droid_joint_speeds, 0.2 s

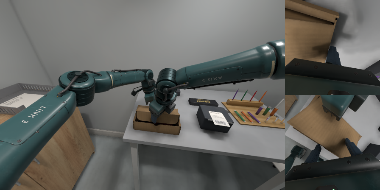R joints 122 13 -119 100 -82 62 31, 487 -16 96, 35 1 -94, 73 -62 27, 79. L joints 97 5 -111 46 122 -72 -53, 603 17 30, 0 -25 -97, 100 2 -1, 0. Torso joints 268. Base. Camera 118 13 419, 84 12 -52, 15 -99 0

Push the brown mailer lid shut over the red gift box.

[-0.08, -0.02, 0.00, -0.06, 0.07, 0.02, -0.06, 0.29, -0.01, -0.01, 0.00, -0.02, 0.00, 0.00, -0.01, 1.00, 0.000, 0.000, 0.000, 0.00]
